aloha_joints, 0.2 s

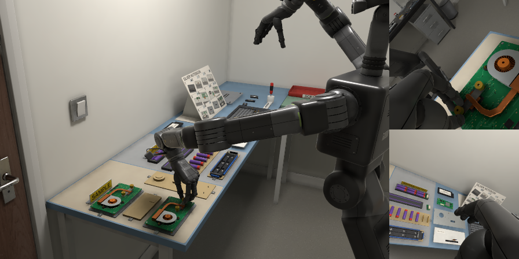R joints 128 15 -72 92 -88 108 -102, 371 7 551, 0 0 -100, 100 0 0, 96, tips 15 -12 123, 21 106 124, 4 106 125, -13 107 122, -28 104 102. L joints 73 51 -97 66 101 -102 -161, 395 411 37, 1 -1 -100, 100 6 1, 11, tips 14 -34 125, 24 -59 126, 7 -59 125, -10 -43 56, -22 -41 51. Torso joints 386. Base. Camera -377 1147 725, 65 -66 -37, -70 -71 3
[1.277, 0.883, -1.688, 1.153, 1.754, -1.781, -2.818, 0.11, 0.014, -0.034, 0.125, 0.024, -0.059, 0.126, 0.007, -0.059, 0.125, -0.010, -0.043, 0.056, -0.022, -0.041, 0.051, 2.240, 0.253, -1.253, 1.605, -1.535, 1.892, -1.782, 1.00, 0.015, -0.012, 0.123, 0.021, 0.106, 0.124, 0.004, 0.106, 0.125, -0.013, 0.107, 0.122, -0.028, 0.104, 0.102, 0.386, 0.000, 0.000, 0.000]

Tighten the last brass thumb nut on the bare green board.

[1.229, 0.943, -1.612, 1.066, 1.965, -1.693, -2.476, 0.20, 0.014, -0.028, 0.124, 0.024, -0.065, 0.125, 0.007, -0.065, 0.125, -0.010, -0.042, 0.060, -0.022, -0.041, 0.053, 2.242, 0.251, -1.253, 1.601, -1.535, 1.892, -1.783, 1.00, 0.015, -0.012, 0.123, 0.021, 0.106, 0.124, 0.004, 0.106, 0.125, -0.013, 0.107, 0.122, -0.028, 0.104, 0.102, 0.386, 0.000, 0.000, 0.000]
